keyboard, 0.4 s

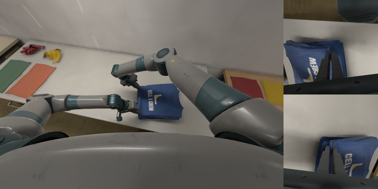R -22 724 445, 53 85 2, 85 -53 2, 8. L -15 724 227, 54 84 2, -84 54 -2, 7. Base. Head 0 62. Camera 1626, 0 88 47, 100 0 0

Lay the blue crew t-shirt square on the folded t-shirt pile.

R> a1 f1 x1 L> a1 x3
